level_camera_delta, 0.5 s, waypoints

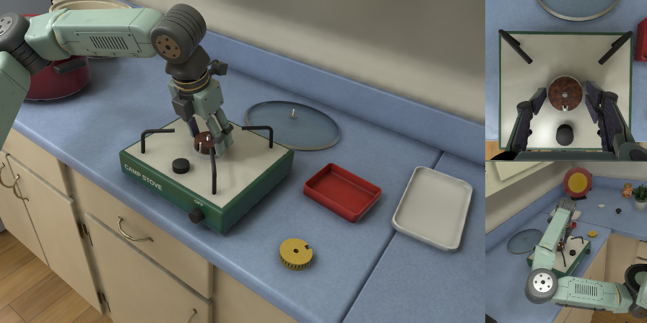R -43 471 673, 18 96 24, 80 0 -59, 68. Base. Camera 575, 4 62 78, 100 -6 0

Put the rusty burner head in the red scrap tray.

R500500500500500500460 B499500500
